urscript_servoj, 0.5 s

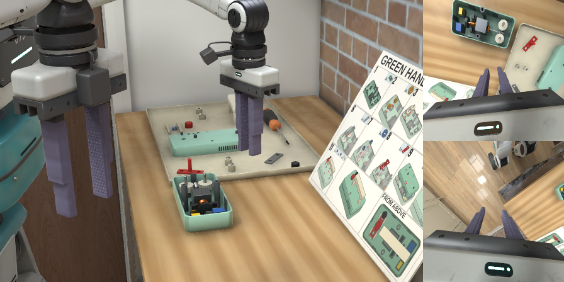R joints 148 74 -123 124 -65 101 -101, 323 -330 237, 0 0 -100, 52 85 0, 49. L joints 106 34 -112 88 104 -77 87, 514 186 94, 0 -1 -100, -61 79 0, 24. Torso joints 384. Base. Camera 529 -1031 574, -7 93 -36, 100 6 -3
servoj([2.5840, 1.2926, -2.1516, 2.1612, -1.1376, 1.7685, -1.7582]) # right
rq_move(158) # right
servoj([1.8415, 0.5950, -1.9573, 1.5322, 1.8147, -1.3505, 1.5264]) # left
rq_move(208) # left
set_torso([0.384])
set_base([0.000, 0.000, 0.0000])

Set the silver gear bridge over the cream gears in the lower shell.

servoj([2.5842, 1.2916, -2.1514, 2.1607, -1.1368, 1.7693, -1.7578]) # right
servoj([1.8249, 0.7234, -1.9951, 1.2814, 1.8281, -1.3842, 1.4672]) # left
rq_move(200) # left
set_base([0.000, 0.000, 0.0004])
